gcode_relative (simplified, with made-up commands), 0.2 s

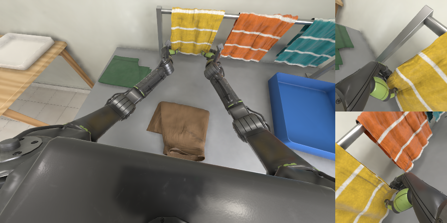R 759 -102 126, 79 58 -21, 55 -82 -16, 26, tips 15 26 124, 21 68 125, 4 66 126, -13 68 122, -28 71 110. L 758 86 120, 82 -52 -23, -50 -86 13, 26, tips 15 -27 125, 21 -68 125, 4 -68 125, -12 -67 122, -27 -70 109. Base. Head 10 62. Camera 88 11 565, 46 8 -88, 17 -98 0

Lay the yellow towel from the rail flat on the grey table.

T1 G91 G1 X0.0 Y0.0 Z0.0 A0.0 B0.0 C0.0 S17.6
T1 M100 (thumb) -0.1 1.8 0.0
T1 M100 (index) 0.0 -2.5 0.0
T1 M100 (middle) 0.0 -3.0 0.0
T1 M100 (ring) 0.0 -2.5 0.0
T1 M100 (little) -0.1 -2.9 0.0
T2 G91 G1 X0.0 Y0.0 Z0.0 A0.0 B0.0 C0.0 S17.2
T2 M100 (thumb) -0.1 -2.8 0.0
T2 M100 (index) 0.0 2.5 0.0
T2 M100 (middle) 0.0 2.5 0.0
T2 M100 (ring) 0.0 3.0 0.0
T2 M100 (little) -0.3 2.4 0.0
